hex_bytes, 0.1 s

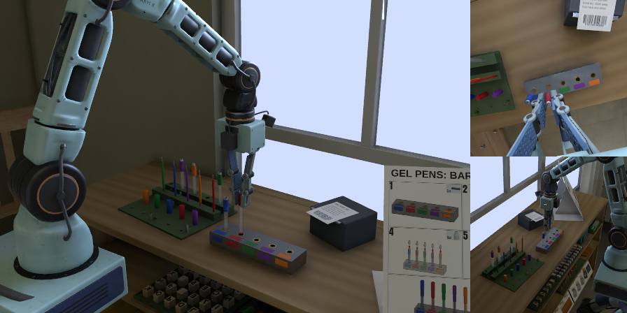R 8 510 1130, 0 100 0, 79 0 -61, 12. Camera 644, 0 34 94, 100 1 0

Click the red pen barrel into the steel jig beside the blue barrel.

7FA7FF837800800800FFD
